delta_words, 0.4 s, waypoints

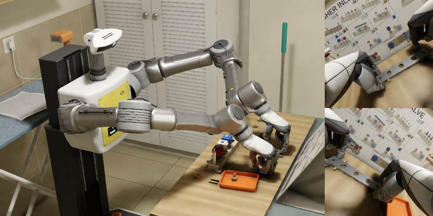R 302 926 1444, 5 100 6, 88 -2 -47, 13, tips 15 29 134, 17 69 135, 7 49 68, -11 46 60. L 374 925 1582, -2 100 -8, -88 2 47, 12, tips 15 -31 135, 16 -71 135, 7 -48 68, -11 -47 61. Base. Camera 954, -2 42 91, 100 6 0

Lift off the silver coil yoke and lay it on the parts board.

R right 0 open 10t499493500i500508500m500500503r500499503 L right 0 open 11t499508500i500491500m500501503r500501503 B500500500
